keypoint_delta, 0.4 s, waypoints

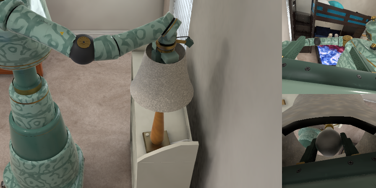R 110 946 1072, 0 100 0, 44 0 -90, 55. L -87 466 1426, -28 7 -96, -96 -2 28, 110. Camera 1339, 2 70 71, 100 -3 0

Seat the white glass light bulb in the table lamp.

R500512499503500497497500507 L500500500500501500500501500
